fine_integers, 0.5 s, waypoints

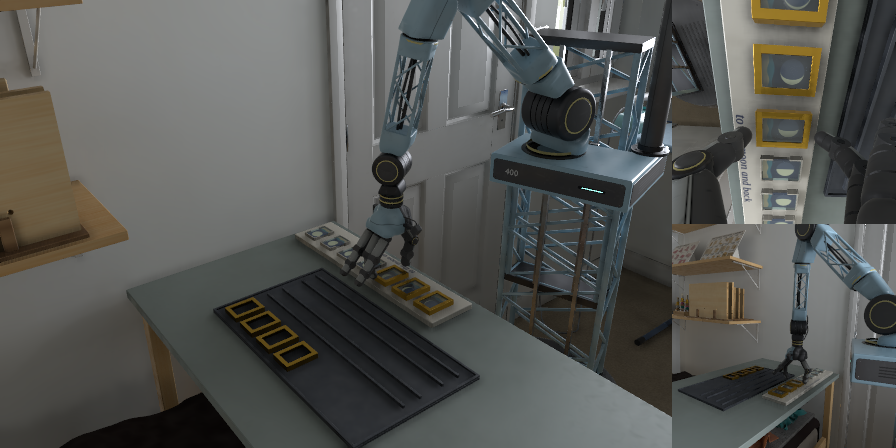R 444 -249 57, 1 -2 -100, 97 -26 1, 85, tips 0 -56 176, 30 121 160, 0 52 178, -30 122 159. Base. Camera 1634 594 882, -68 -59 -43, -64 77 -3
44385,-24907,5719,24731,19022,-157,8458,0,-5562,17584,3034,12128,16013,0,5226,17829,-3034,12204,15941,0,0,0

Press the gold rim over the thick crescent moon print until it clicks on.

44477,-24938,5553,24833,19102,-117,7372,0,-4862,17584,3034,12528,15613,0,4526,17629,-3034,12468,15673,-7,-1,-4
